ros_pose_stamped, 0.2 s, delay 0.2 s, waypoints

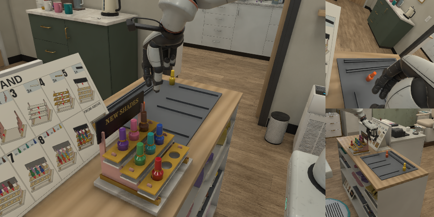R 632 18 190, -1 0 -100, 68 -73 -1, 21, tips 21 45 177, 34 88 178, 9 87 178, -14 57 94, -30 56 85. Base. Camera 299 673 509, 36 -79 -49, -90 -44 4
pose: {position: {x: 0.6316, y: 0.0181, z: 0.1896}, orientation: {x: -0.931, y: -0.365, z: 0.006, w: 0.002}}
gripper: {position: 0.0208}
thumb: {thumb_x: 0.0208, thumb_y: 0.0454, thumb_z: 0.1766}
index: {index_x: 0.0342, index_y: 0.0876, index_z: 0.1781}
middle: {middle_x: 0.0087, middle_y: 0.0874, middle_z: 0.1779}
ring: {ring_x: -0.0140, ring_y: 0.0570, ring_z: 0.0936}
little: {little_x: -0.0304, little_y: 0.0557, little_z: 0.0848}
base: {forward: 0.0000, left: 0.0000, turn_left: 0.000}

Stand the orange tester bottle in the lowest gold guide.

pose: {position: {x: 0.6980, y: -0.0497, z: 0.1696}, orientation: {x: -0.924, y: -0.383, z: 0.001, w: -0.003}}
gripper: {position: 0.0206}
thumb: {thumb_x: 0.0208, thumb_y: 0.0450, thumb_z: 0.1767}
index: {index_x: 0.0341, index_y: 0.0876, index_z: 0.1781}
middle: {middle_x: 0.0087, middle_y: 0.0875, middle_z: 0.1779}
ring: {ring_x: -0.0141, ring_y: 0.0571, ring_z: 0.0936}
little: {little_x: -0.0296, little_y: 0.0558, little_z: 0.0842}
base: {forward: 0.0009, left: 0.0008, turn_left: 0.000}
